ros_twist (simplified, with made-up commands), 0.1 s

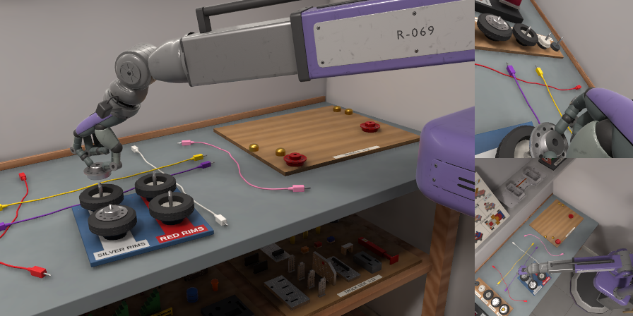R 648 441 97, 0 0 -100, 87 50 0, 8, tips 17 27 104, 18 67 105, 7 33 78, -9 30 71, -17 31 63. Base. Camera -196 693 447, 77 -52 -37, -57 -82 -3

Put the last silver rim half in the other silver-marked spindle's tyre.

twist: {linear: {x: 0.004, y: -0.002, z: -0.007}, angular: {x: 0.00, y: 0.00, z: 0.00}}
gripper: {position: 0.006}
thumb: {thumb_x: 0.000, thumb_y: 0.000, thumb_z: 0.000}
index: {index_x: 0.000, index_y: 0.000, index_z: 0.000}
middle: {middle_x: 0.000, middle_y: 0.000, middle_z: 0.000}
ring: {ring_x: 0.000, ring_y: 0.000, ring_z: 0.000}
little: {little_x: 0.000, little_y: 0.000, little_z: 0.000}
cmd_vel: {linear: {x: 0.000, y: 0.000}, angular: {z: 0.00}}
